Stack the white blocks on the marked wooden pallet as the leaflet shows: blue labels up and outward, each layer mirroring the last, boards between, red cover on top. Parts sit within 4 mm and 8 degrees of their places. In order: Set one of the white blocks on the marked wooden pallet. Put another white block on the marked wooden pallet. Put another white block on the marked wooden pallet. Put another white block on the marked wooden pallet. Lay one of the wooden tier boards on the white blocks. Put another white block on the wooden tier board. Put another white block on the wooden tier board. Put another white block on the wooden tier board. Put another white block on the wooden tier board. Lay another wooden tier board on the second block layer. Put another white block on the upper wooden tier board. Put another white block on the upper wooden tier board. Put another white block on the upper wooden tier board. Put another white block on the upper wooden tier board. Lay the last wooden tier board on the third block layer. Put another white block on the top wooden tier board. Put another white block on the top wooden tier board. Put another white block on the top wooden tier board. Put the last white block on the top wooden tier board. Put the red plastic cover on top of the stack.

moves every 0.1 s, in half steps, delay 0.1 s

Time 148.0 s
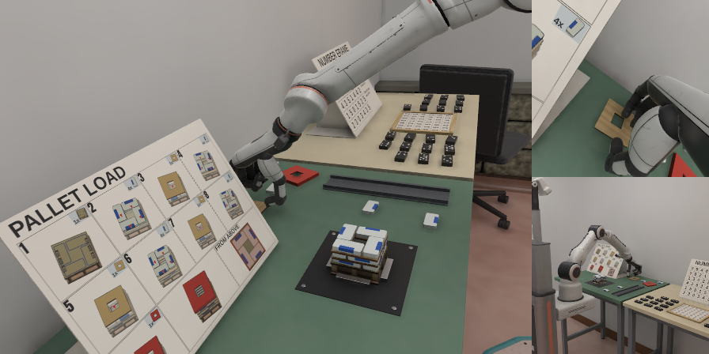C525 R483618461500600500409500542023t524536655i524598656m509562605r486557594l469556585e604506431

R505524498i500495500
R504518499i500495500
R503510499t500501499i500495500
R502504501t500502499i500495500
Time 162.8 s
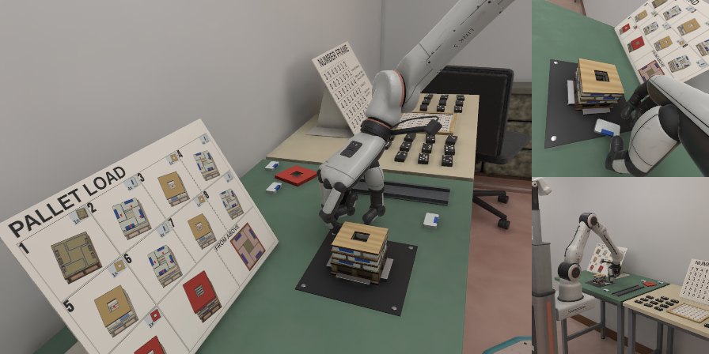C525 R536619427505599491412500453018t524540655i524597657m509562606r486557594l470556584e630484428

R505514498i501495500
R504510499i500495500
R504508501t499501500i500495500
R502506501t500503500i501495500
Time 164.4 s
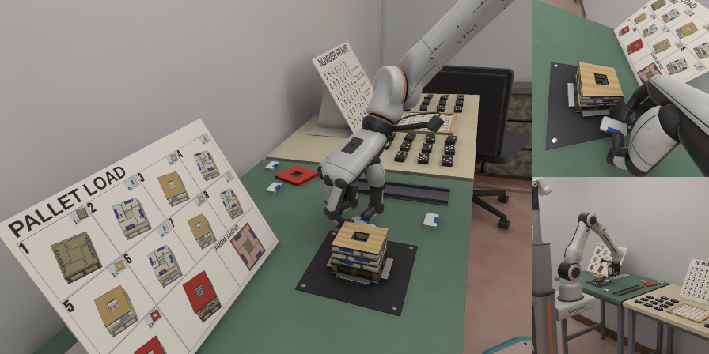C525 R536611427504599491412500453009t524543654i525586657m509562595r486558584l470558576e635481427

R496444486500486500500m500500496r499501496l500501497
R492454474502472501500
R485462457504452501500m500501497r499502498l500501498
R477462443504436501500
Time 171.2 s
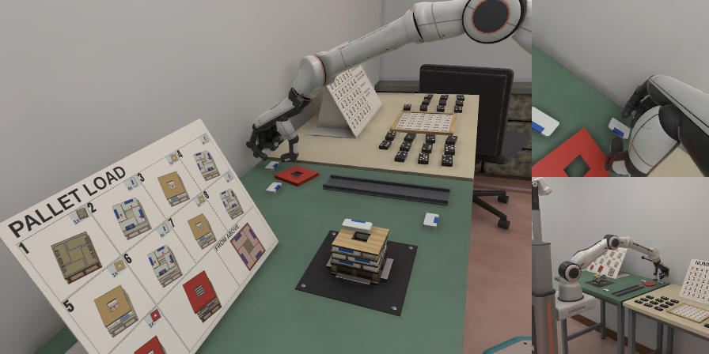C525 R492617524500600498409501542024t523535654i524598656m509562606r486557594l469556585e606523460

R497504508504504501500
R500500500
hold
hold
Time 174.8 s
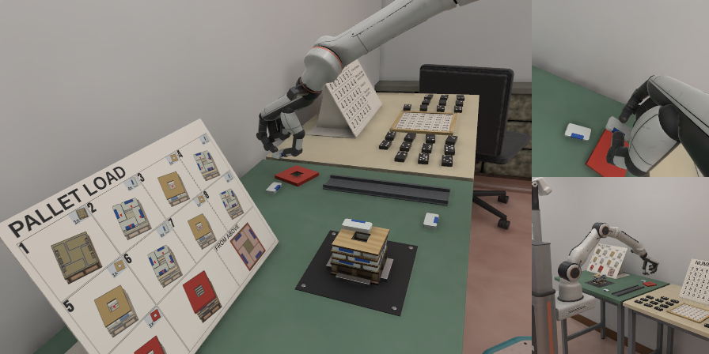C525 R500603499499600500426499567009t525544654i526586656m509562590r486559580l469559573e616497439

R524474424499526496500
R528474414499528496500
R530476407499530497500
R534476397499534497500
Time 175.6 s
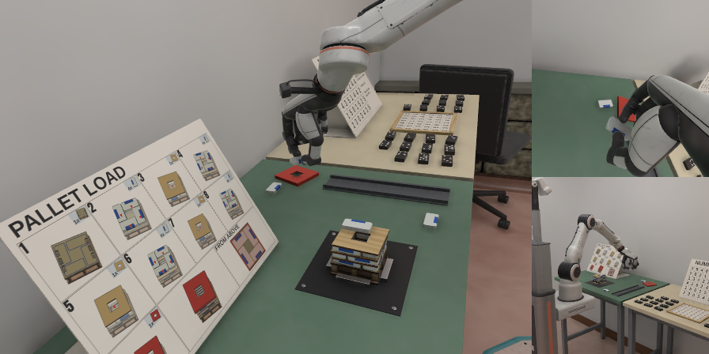C525 R514593455498600501470499595009t525544654i526586656m509564589r486560579l469560573e625486417

R538496386498540495500
R538500386498538495500
R539504382498540495500
R539510382497540497500
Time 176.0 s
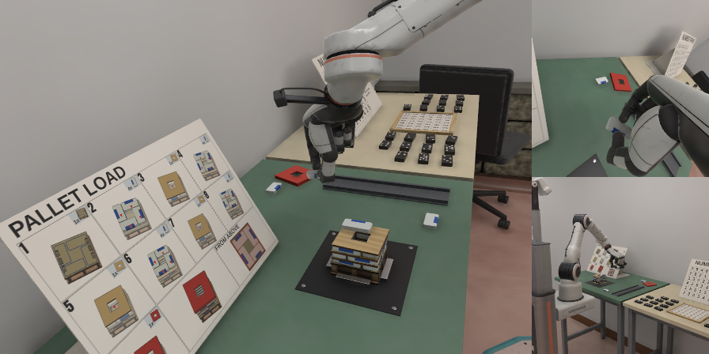C525 R521592434499600501496499600009t525544654i526586656m509564589r486560579l469560573e623487408

R539516382497540497500
R537520388497538497500
R534524395497536497500
R530524413497530497500
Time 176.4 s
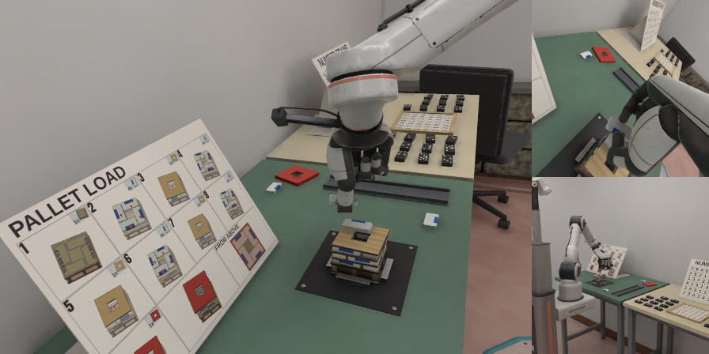C525 R530596409499600501526500597009t525544654i526586656m509564589r486560579l469560573e619491399

R524522432497524497500
R516516455497516497500
R510512472497510497500
R506506489
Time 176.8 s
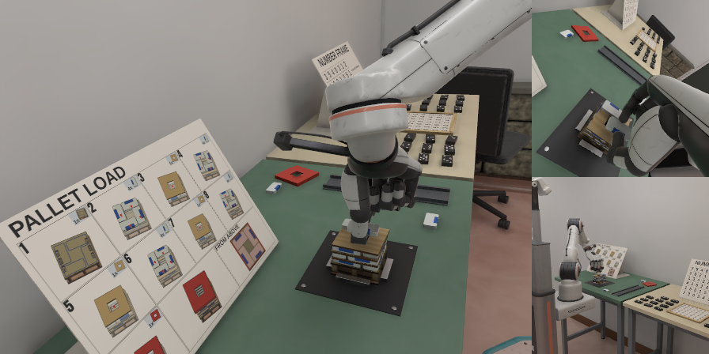C525 R534600396500600501541499591009t525544654i526586656m509564589r486560579l469560573e615495394

R503502497
R502498501
hold
hold
hold
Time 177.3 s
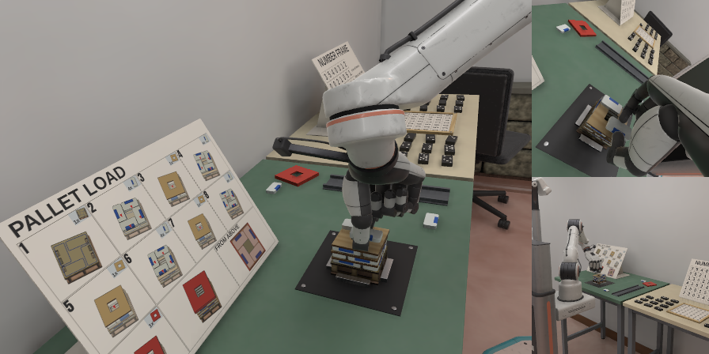C525 R534601395501600500542500591009t525544654i526586656m509564589r486560579l469560573e615496394

hold
R503498503
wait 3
R499504502501502503500
R497510503
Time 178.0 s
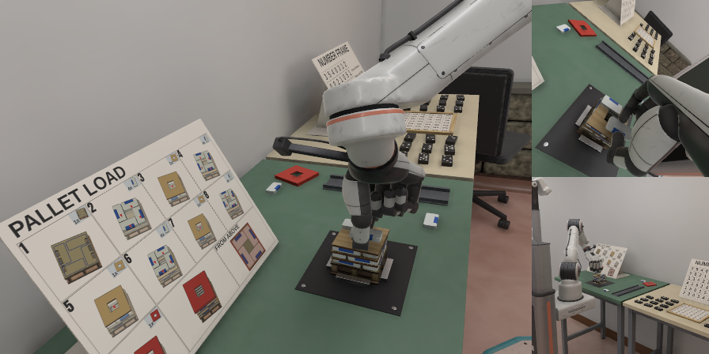C525 R534601395500600500542500591009t525544654i526586656m509564589r486560579l469560573e615496394

R499514502
R502512501
R502510501
R502508501
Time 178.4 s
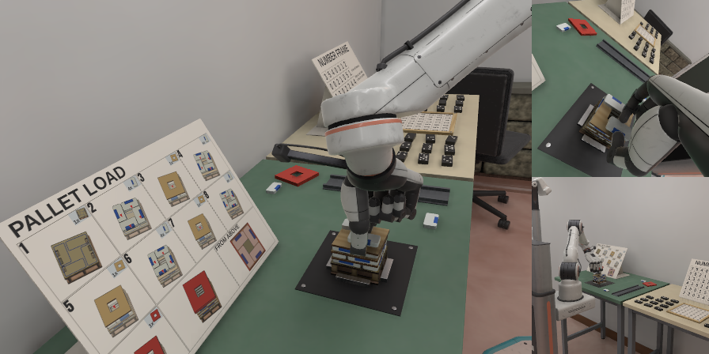C525 R534604395500600500543500591009t525544654i526586656m509564589r486560579l469560573e613497394

hold
hold
hold
Rt500503499i500497499
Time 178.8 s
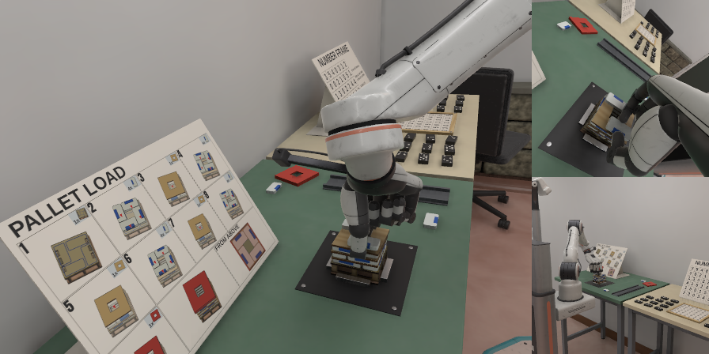C525 R534605395500600500543500590009t525544654i526586656m509564589r486560579l469560573e613497394

R502500501t501500500i500499500
Rt500499500i500501500
R504496501t500498500i500502500
R504486501t500498500i500503500
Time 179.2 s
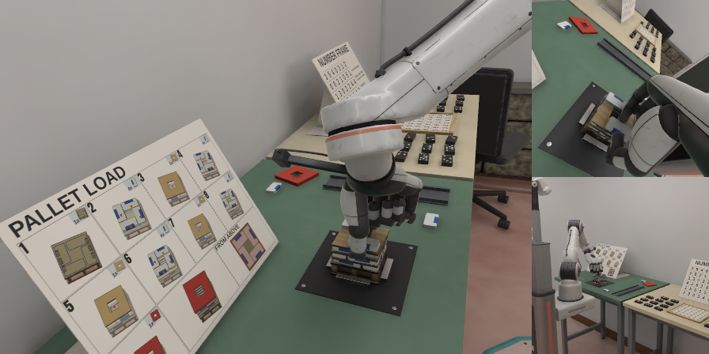C525 R534605395500600500543500590012t525542655i525587656m509564589r486560579l469560573e613497393

R504476501500502500500t500497500i500503500
R508470507500508500500t499492500i499509500m500498507r500500504l501497504
R518468515500518500500t499495500m500497510r500498505l500498504
R536472531500534500500i499506500m500498512r500497510l500498506
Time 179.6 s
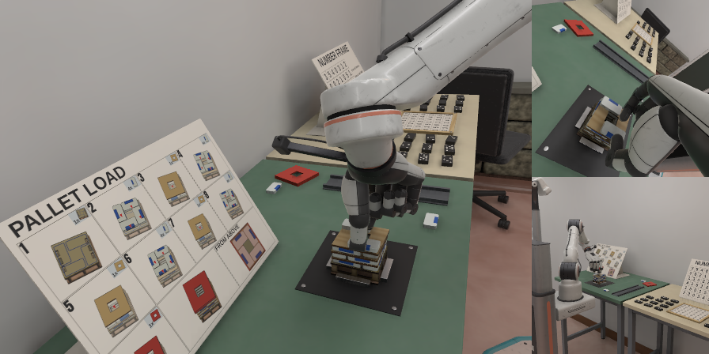C525 R535599397499600500549500587021t524536655i524595656m509562595r486560583l469557576e615495395

R552480546500552500500m500500509r500499506
R566492555498566499500m500501506r500500505l502497505
R572502561498572499500r500500503l502498504
R575514564499574497500m500500502l501498504
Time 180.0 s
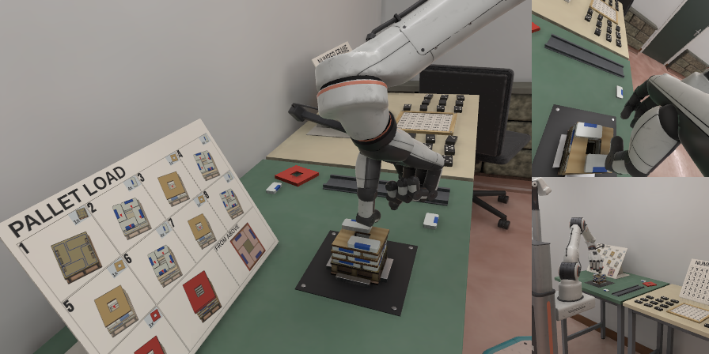C525 R548597408498600500583501556022t524536655i524597656m509562604r486558590l470555581e618491403

R576524567499576497500r500500503
R575536564499576497500r500500503l500500502
R574542562499574497500l500501501
R567548557499566497500l500501501
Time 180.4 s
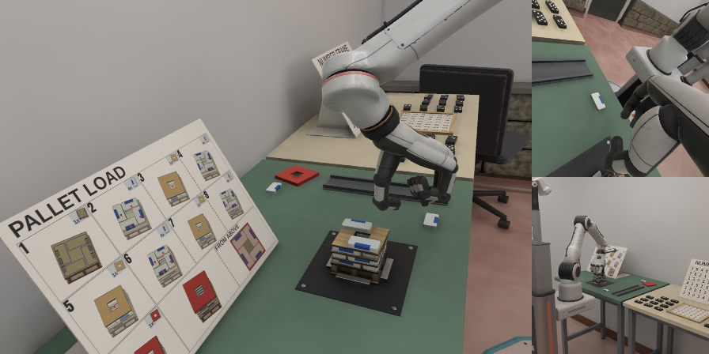C525 R565606423499600501600501496022t524536655i524597656m509562605r486558594l470555584e621488414

R560548553498558499500
R549544542498548499500
R538538530498536499500
R525528519500522500500
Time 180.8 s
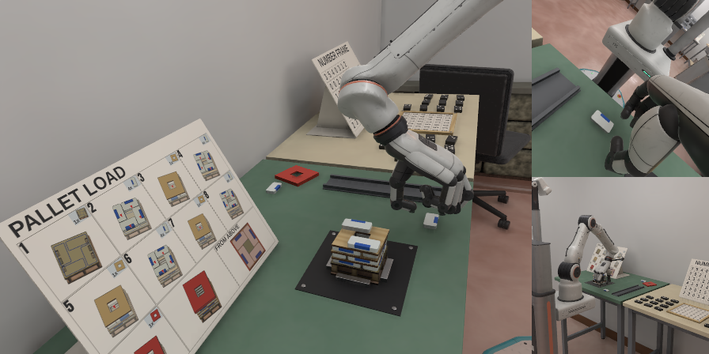C525 R574615431500600500594500465022t524536655i524597656m509562605r486558594l470555585e622488423

R515516512499512502500
hold
hold
R502498501500500500500
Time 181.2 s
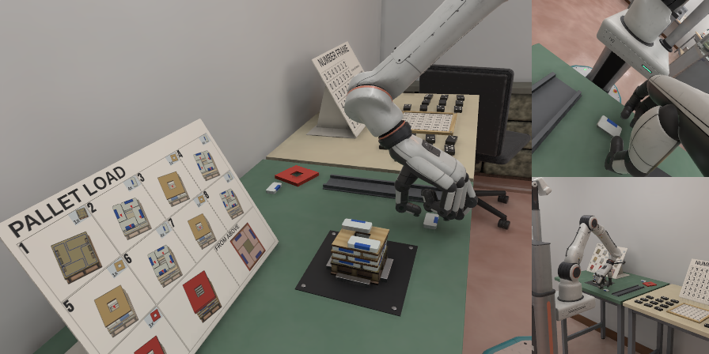C525 R576618433499600500592501460022t524536655i524597656m509562605r486558594l470555585e622488424

hold
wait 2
R501510503500504500500t500505500i500495500
R501522503501506498500
R501522503501504498500i500495500
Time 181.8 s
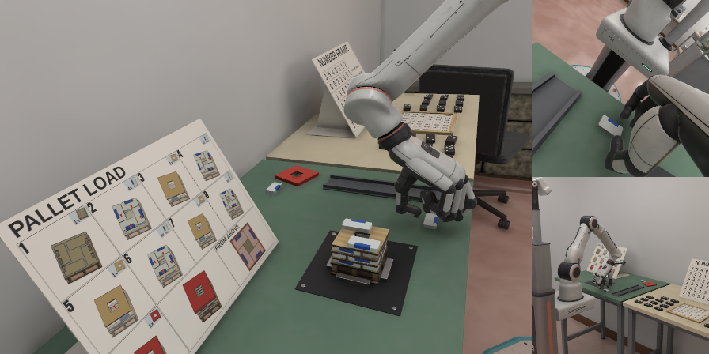C525 R576621433500600500590500457016t524540655i524593657m509562605r486558594l470555585e620490425

R502516501500502500500t500502500i500495500
R502510501t500502500i500495500
R504506501i500495500
R502502501t500503500i500495500
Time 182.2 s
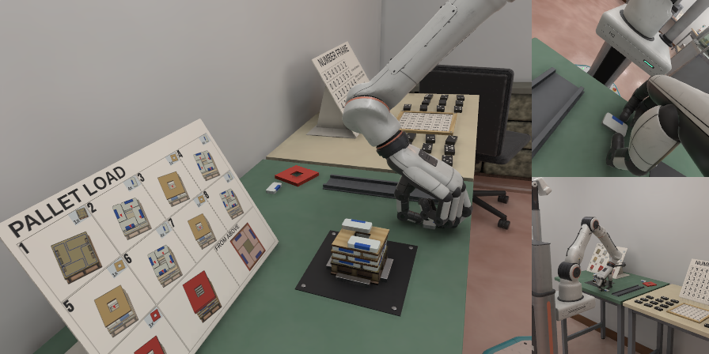C525 R576623433500600500590500457011t524542655i525588656m509562605r486558594l470555585e619491426

Rt500503500i500495500
Rt500500499i500499500
Rt500502498i500498499m500500498r500500498l501500498
Rt501504498i501496498m500499495r500500496l501501496
R502498501t501505498
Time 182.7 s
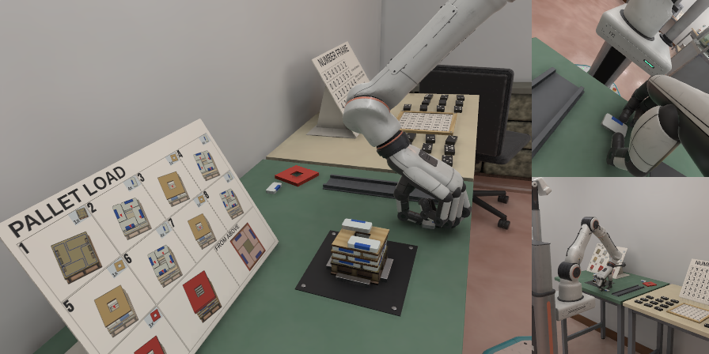C525 R575623433500600500590500457009t524543654i525586656m509562603r486558592l470556583e619491426

R502486501t501506499i501495499m500500495r499500496l501501496
R503474499500498500500m500500495r499500496l501501497
R498460493500484500500i501494498r500500496l501501497
R492454487500464500500t500506498m500500496r500501496l500501497
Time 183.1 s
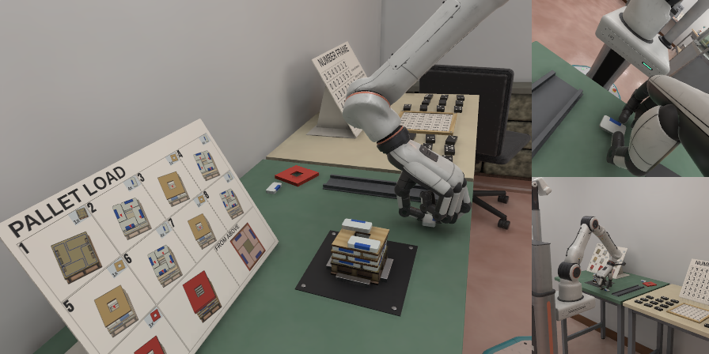C525 R575618433500600500592500461007t525544654i526585656m509561597r486558587l470557578e621489424

R483454481500440500500i501494498m500500496r500501496l500500497
R477456475500420500500m500500496r500501496l500501497
R470460470503412499500m500501496r500501496l500501497
R464464469503406499500
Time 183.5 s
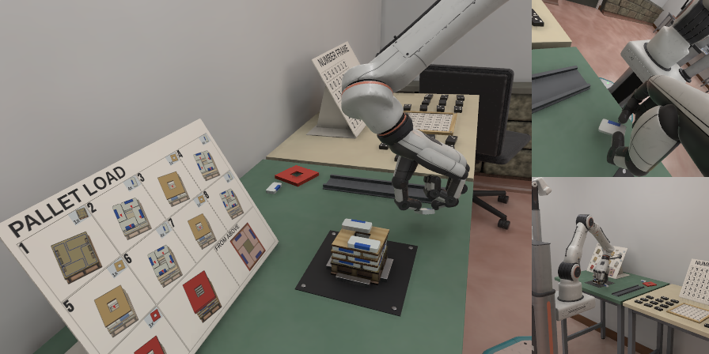C525 R569608427500600499597501524008t524544655i526585657m509562591r486559582l469559574e624486415

R460468469503404499500m500502498r499501497l500501498
R459470471502404501500
R456472470502404501500m500502498r499502498
R453472471502404501500
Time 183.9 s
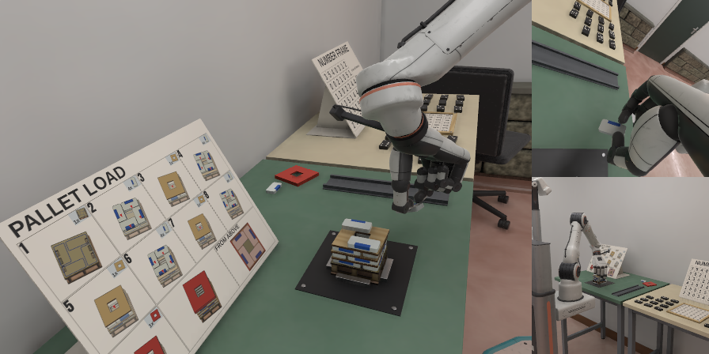C525 R559602420501600499556500583009t524544655i526585657m509564589r485560580l469559572e630483407

R450474472502404501500
R447474471501404503500
R444476472501404503500
R442478473501404504500
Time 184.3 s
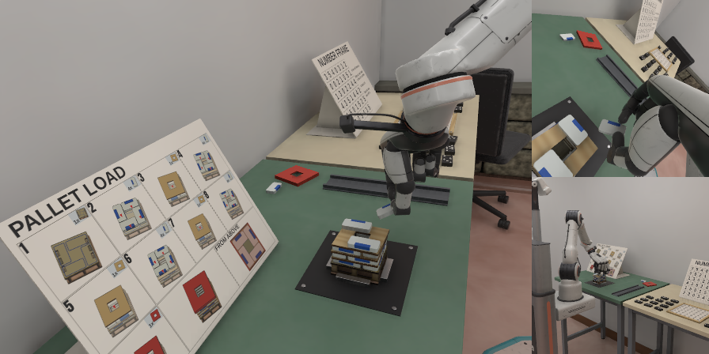C525 R549597414502600500495500600009t524544655i526585657m509565589r485561579l469559572e640479405

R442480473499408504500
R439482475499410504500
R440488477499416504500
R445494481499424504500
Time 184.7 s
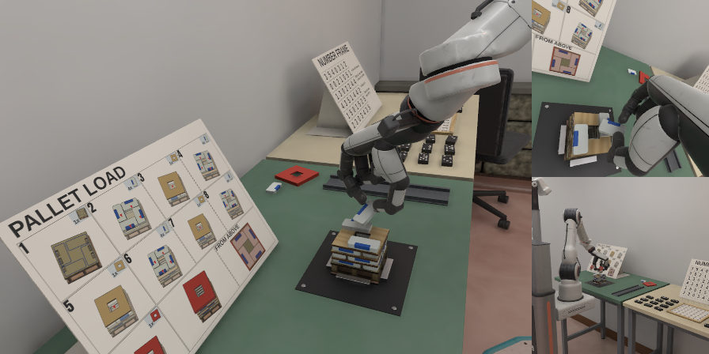C525 R535594409502600501434501575009t524544655i526585657m509565589r485561579l469559572e646476407

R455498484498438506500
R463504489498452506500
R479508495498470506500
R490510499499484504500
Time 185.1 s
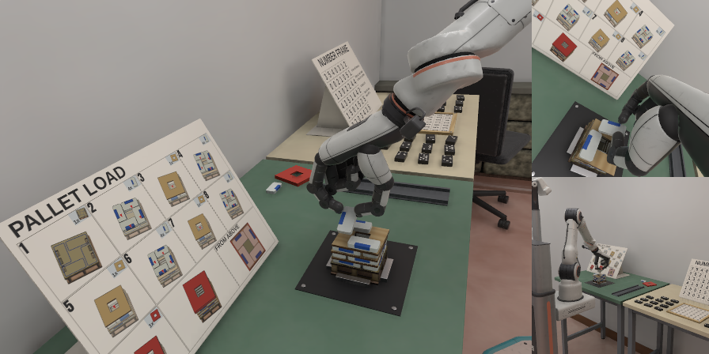C525 R527596405501600501411500545009t524544655i526585657m509565589r485561579l469559572e645476409

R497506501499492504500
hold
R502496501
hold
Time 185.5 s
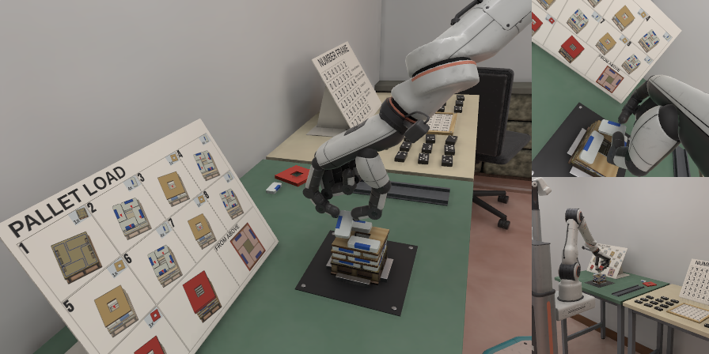C525 R526597405500600501409499542009t524544655i526585657m509565589r485561579l469559572e645477409

hold
R500500500500504500500
R499504502500508500500
R499508502
R501512503
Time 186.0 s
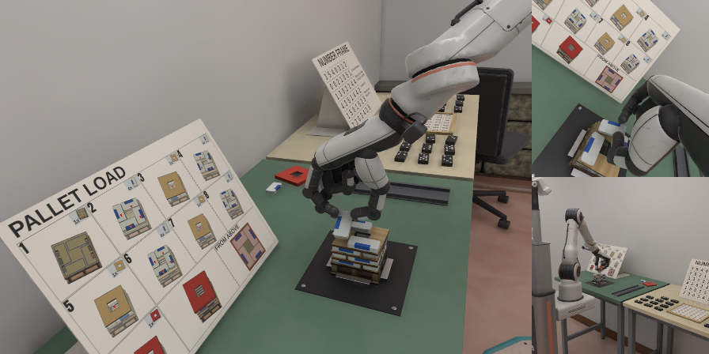C525 R526598405500600501411500545009t524544655i526585657m509565589r485561579l469559572e643477409

R502512501
R504512501
R502512501
R502512501
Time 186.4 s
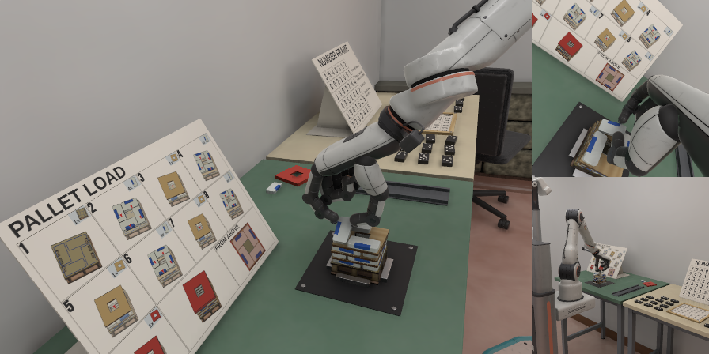C525 R526601405500600501411500545009t524544655i526585657m509565589r485561579l469559572e642478408

R502510501
R504506501t502506498i501493496
hold
hold
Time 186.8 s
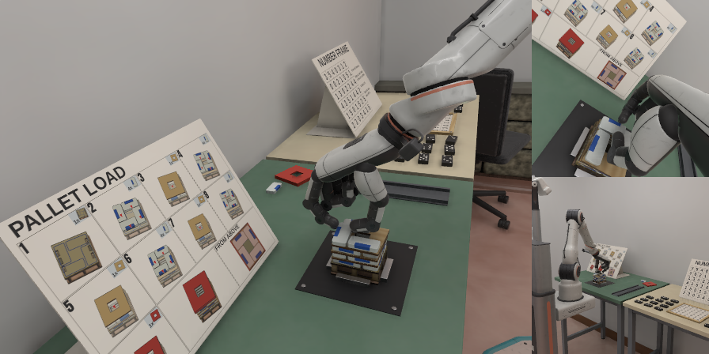C525 R526603405500600501411499545009t525544655i526585657m509565589r485561579l469559572e641478408

R501498503
hold
hold
hold
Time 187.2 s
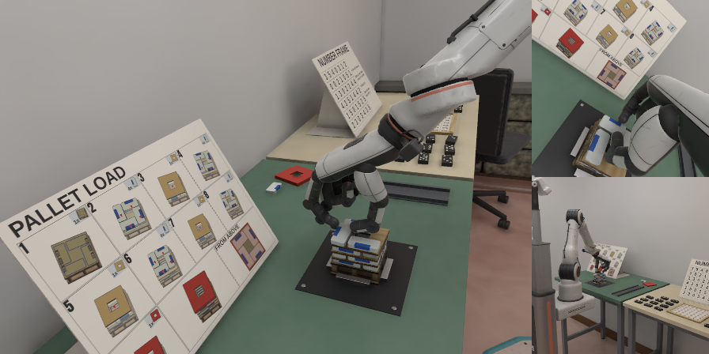C525 R526603405500600501411499545009t526544655i526584656m509565589r485561579l469559572e641478408

R504498501500494500500
R504498501500488500500
R503500503500488500500
R501502503498492499500
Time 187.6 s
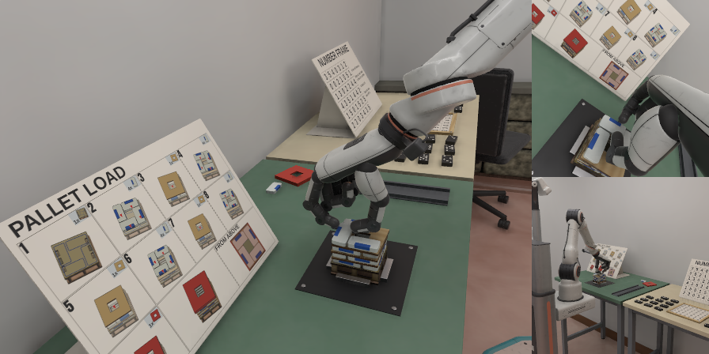C525 R526603406500600501408500539009t526544655i526584656m509565589r485561579l469559572e641478409

R502502501
R504502501
R503502503
hold
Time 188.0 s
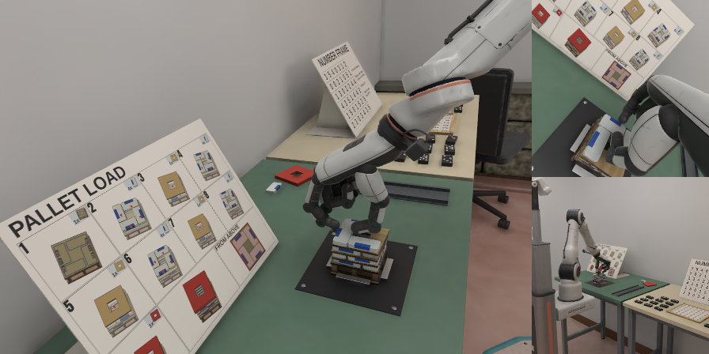C525 R526604406500600500407500538009t526544655i526584656m509565589r485561579l469559572e641478409

hold
R502498501
Rt499507497
hold
Rt499505498i500496498
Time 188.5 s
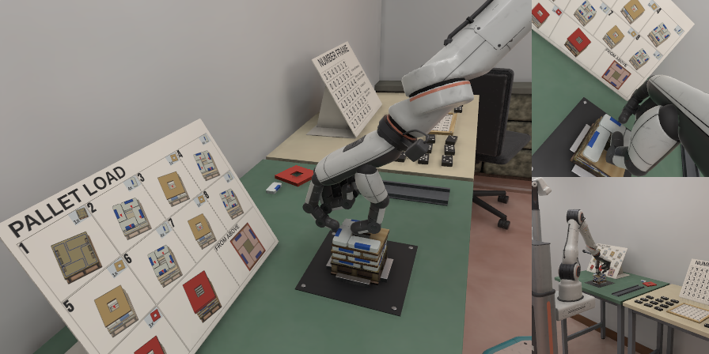C525 R526604406500600500407500538009t525544655i526585656m509565589r485561579l469559572e641478409

Rt500502499i500498499
R504500501t501499500i500501500
Rt501498500
R502496501t501497500i500502500
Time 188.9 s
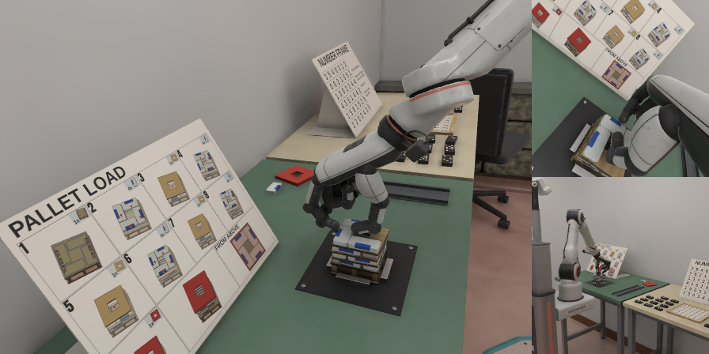C525 R526605406500600500407500538010t526543655i525585656m509565589r485561579l469559572e641478409

R502486501t499495500i499506500m500499504r500499502l500499502
R501476503500498500500t498491500i498512500m500499508r501495505l500499505
R497472514t498494500m500499508r500498508l500498505
R490476528m500500509r500499505l501497508
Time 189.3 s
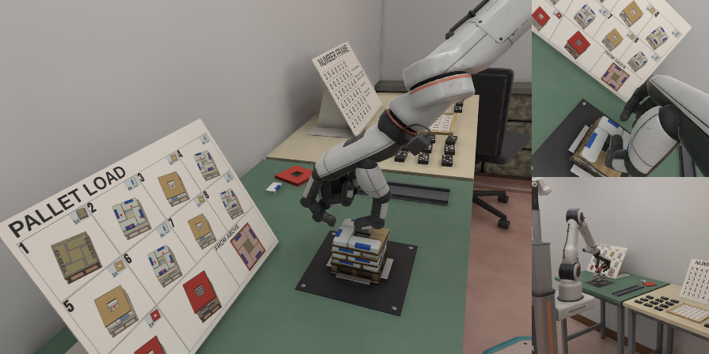C525 R526601407500600500407500537023t524535655i524596656m509563596r486557584l469558577e643477410

R480484559m499499508r500500504l501499504
R468492586m499499507r500501505l500501504
R459502604r500501505l501500502
R457508612m500500502r500500503l501499504
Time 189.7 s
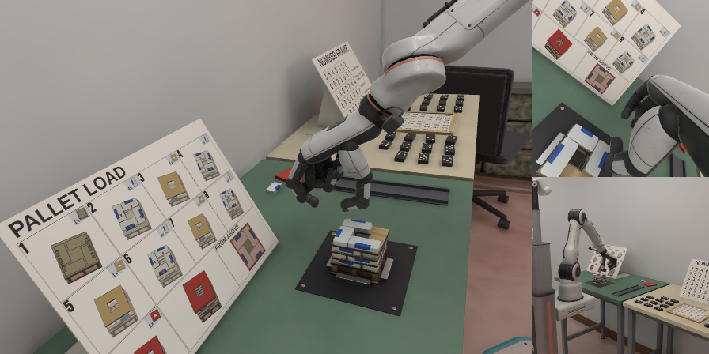C525 R517600426501600499407502537024t524535655i524598656m508562604r486558591l469557583e638479414

R459514613r500500502
R458518615r500499502
R459520613
R459522611
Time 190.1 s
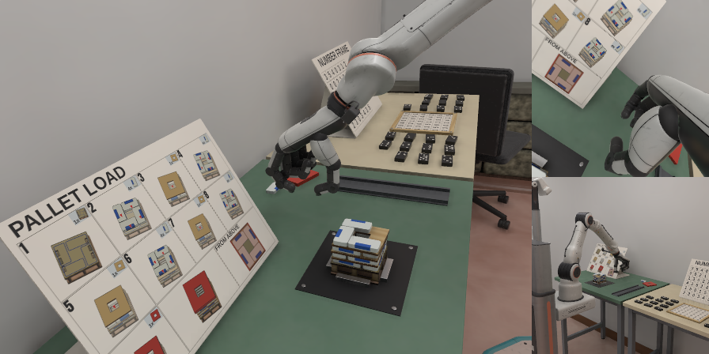C525 R507604450502600499407502536024t524535655i524598656m509562605r486557594l470556585e627485423

R460528609
R461532607
R463534606
R464534602
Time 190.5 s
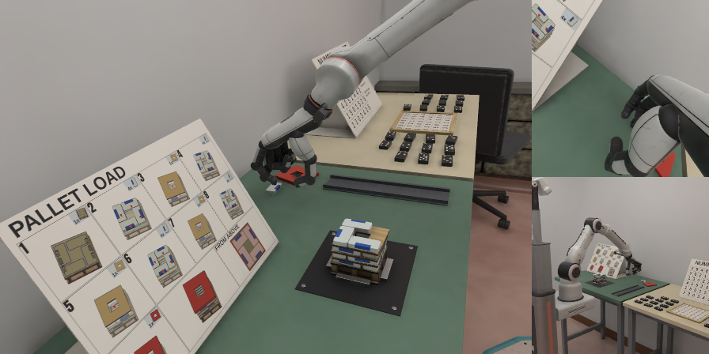C525 R499611470502600499407502536024t524535655i524598656m509562605r486557594l470556585e616495434

R470534585
R477530566
R483522543
R491514525
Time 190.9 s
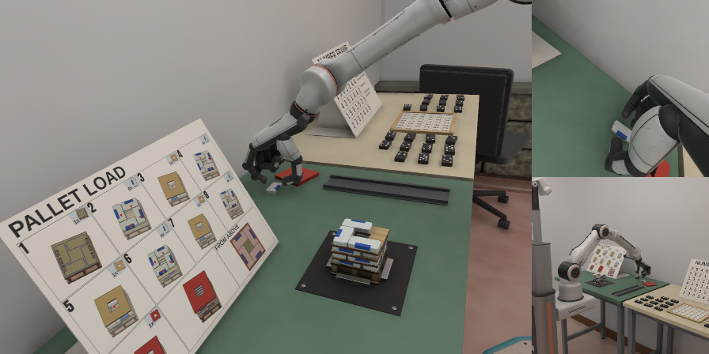C525 R492618486502600499407502536024t524535655i524598656m509562605r486557594l470556585e609505442

R497506509503500503500
R501500503
hold
hold
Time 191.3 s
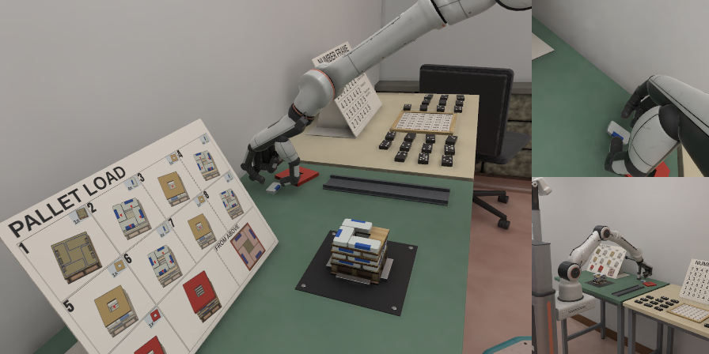C525 R492618487501600500407501536024t524535655i524598656m509562605r486557594l470556585e609506442

hold
hold
R501498498
hold
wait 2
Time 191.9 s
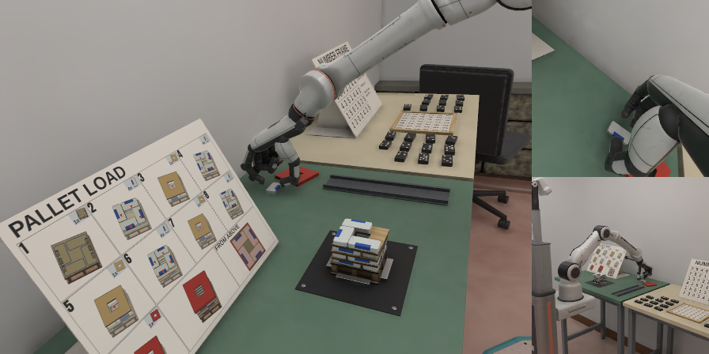C525 R492618486500600500407500536024t524535655i524598656m509562605r486557594l470556585e609506442

R501510498500504500500
R501520498499508502500
R499520497499508502500
R500514500
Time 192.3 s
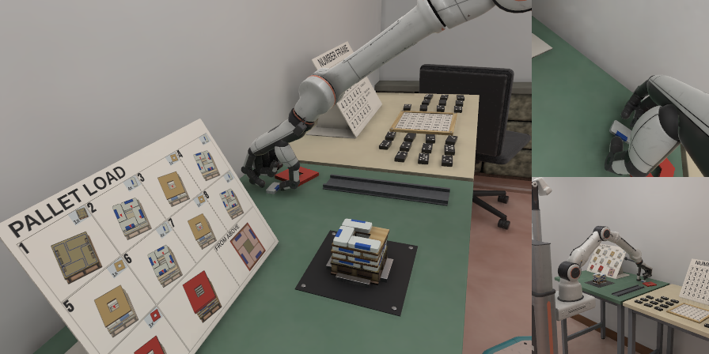C525 R491622486500600499409500541024t524535655i524598656m509562605r486557594l470556585e607507442

R500510500500502500500
R502506501
hold
hold
Rt500506500i500496501
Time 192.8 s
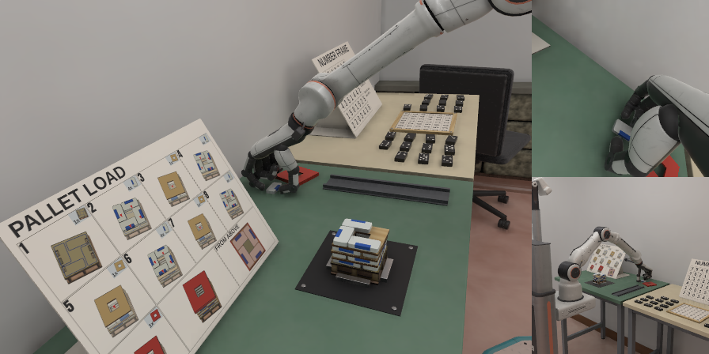C525 R491623486500600499409500541023t524535655i524597656m509562605r486557594l470556585e607508442

hold
Ri500496501
Ri500495500
Rt500501500i500495500
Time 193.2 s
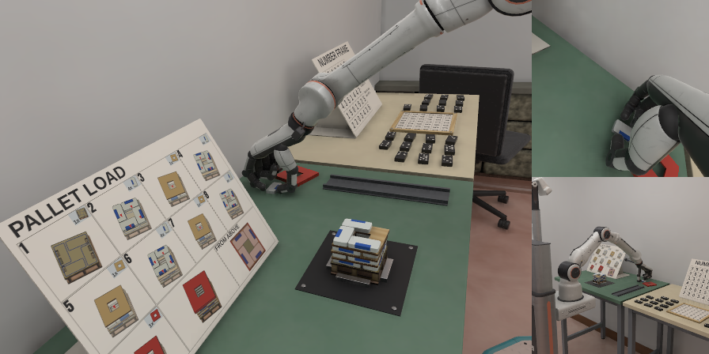C525 R491623486500600500409500541016t524541655i524594657m509562605r486557594l470556585e607508442

Rt500501500i500495500
Rt500502499i500495500
Rt500503499i500495500m500500501
Rt500503500i500495500
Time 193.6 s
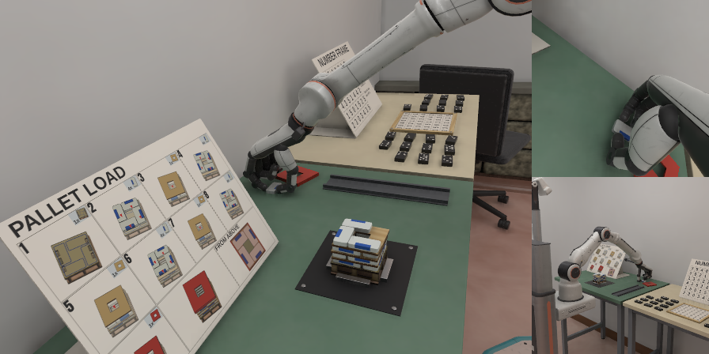C525 R491623486500600499409500541011t524543654i525588656m509562605r486557594l470556585e607508442

Rt500499500i500500501
Rt500500499i500499499m500500499r500500499l500500499
Rt501503498i501497498m500500496r500501496l501500496
Rt501505498i501495498m500500495r500500496
Rm500500495r500500496l501501496
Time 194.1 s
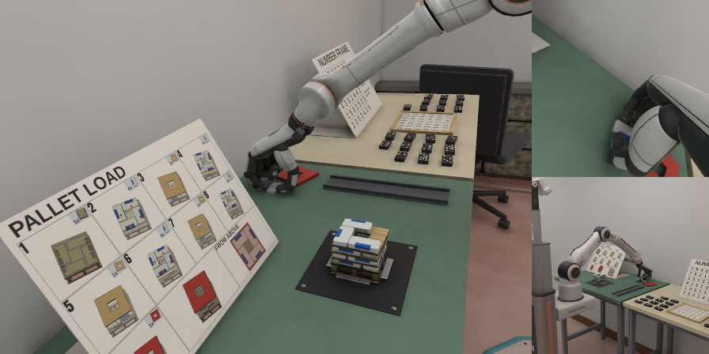C525 R491624486500600499409500541009t524544654i526586655m509562602r486557590l470556582e607508442

Rt500505499i500495499m500500495r500500496l501501496
Rm500500496r500500496
Rt501506499m500500496r500501496l501501497
Ri501495498m500500496r500501496l500501497
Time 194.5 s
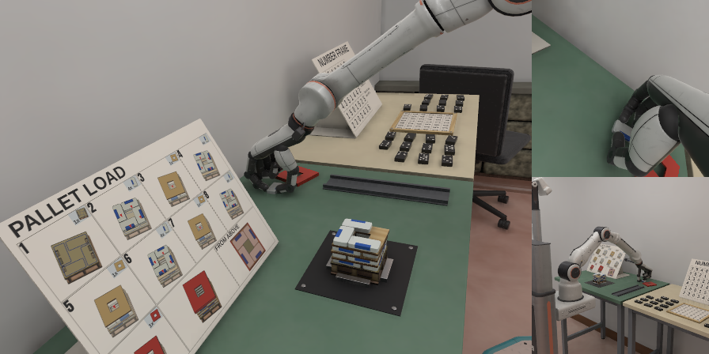C525 R491624486500600499409500541008t524544654i525586656m509562596r486557586l470557578e607508442

Rm500500496r500501496l500501497
Rm500500496r499501496l500501497
Rm500501496l500501497
hold
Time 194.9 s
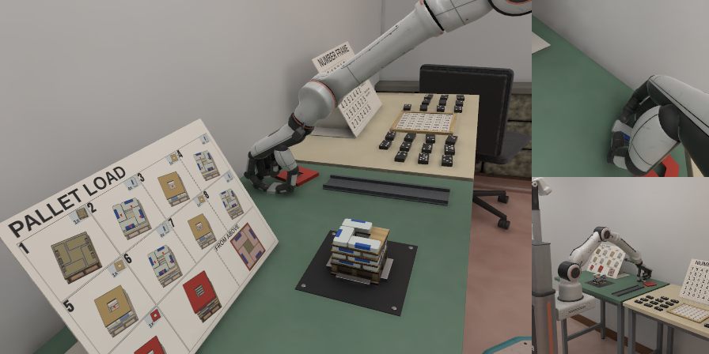C525 R491623486500600499409500541008t524544654i525586656m509562591r486558581l469559574e607508442

Rm500502498r500502498l500501498
R502496501
R503488499
R503478499
